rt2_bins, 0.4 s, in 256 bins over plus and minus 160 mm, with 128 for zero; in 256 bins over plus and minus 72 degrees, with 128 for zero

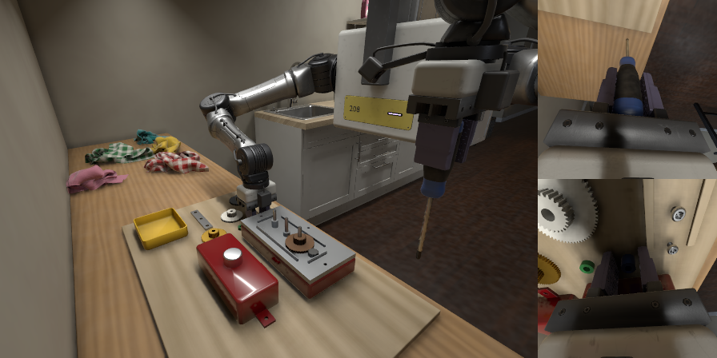R 407 -118 26, 0 0 -100, -100 3 0, 30. L 407 303 318, 0 0 -100, -100 3 0, 29. Base. Camera 761 436 427, -53 -75 -40, -80 59 -3

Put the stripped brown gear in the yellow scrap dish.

0 128 129 142 128 128 128 174 128 128 128 128 128 128 254 128 128 128
